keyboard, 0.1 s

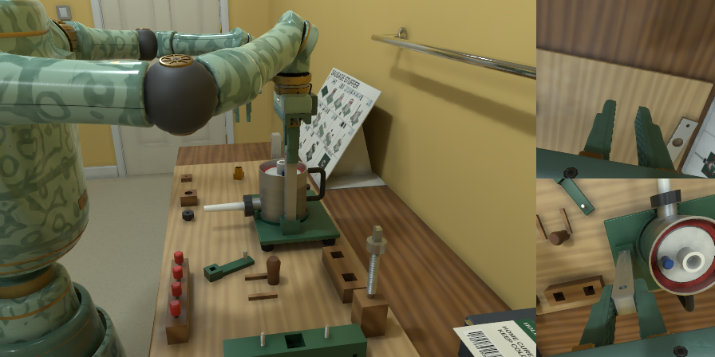R 41 273 752, 0 100 0, -16 0 99, 20. L -78 326 1223, 1 100 0, 99 -1 13, 22. Base. Camera 485, 0 39 92, 100 1 0

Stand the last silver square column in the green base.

R> f4 x6
